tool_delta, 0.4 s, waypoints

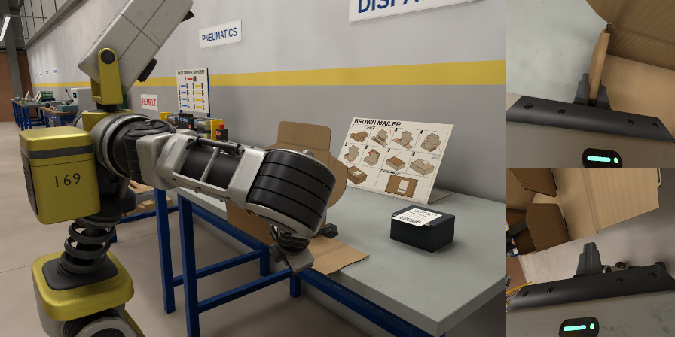R 74 418 819, -1 70 71, 43 64 -63, 0. L -2 398 1153, 38 88 27, 57 0 -82, 9. Base. Camera 431, 0 23 97, 100 2 0

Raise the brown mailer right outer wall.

R498514516511514504501 L500500500500500500491 B500500500
